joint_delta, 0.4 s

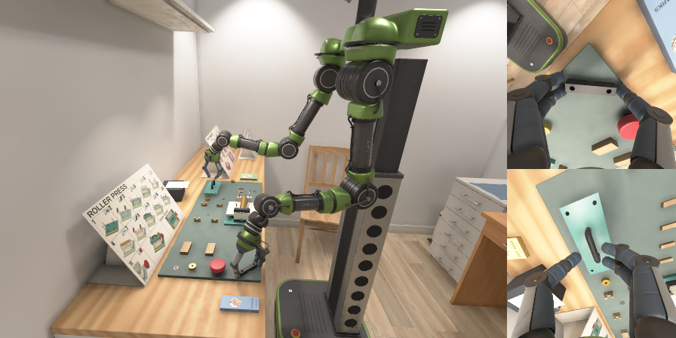R joints 4 18 83 -7 -61 -169, 643 -273 949, 1 0 -100, -97 24 0, 30, tips 0 -24 145, 12 23 146, -12 23 147. L joints 16 -16 109 -19 -58 -149, 402 344 878, 0 -1 -100, 74 67 -1, 74, tips 0 45 145, 12 -47 147, -12 -44 147. Torso joints 750. Base. Camera 378 1008 1510, 2 -93 -37, -100 -4 3

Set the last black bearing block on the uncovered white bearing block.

R500500500500500500501t500501500i500500500m500500500 L481496517492485505472t500482498i500517499m500514499 B500500500
